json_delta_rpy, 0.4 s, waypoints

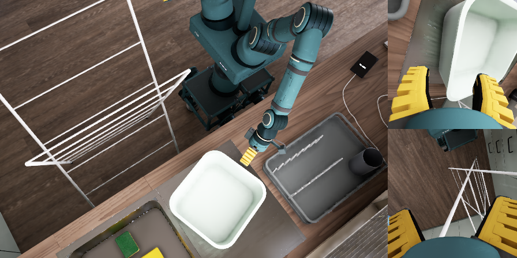R 344 -152 1306, 0 0 -100, 22 97 0, 87. L 399 525 1085, 49 15 -86, 82 26 52, 61. Camera 848 703 2365, -25 -28 -93, -82 57 5

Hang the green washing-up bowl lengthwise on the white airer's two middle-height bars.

{"right": {"position": {"x": 0.1, "y": 0.1, "z": 0.0}}, "left": {"position": {"x": 27.4, "y": 8.4, "z": -47.6}, "grip": 0.55}}
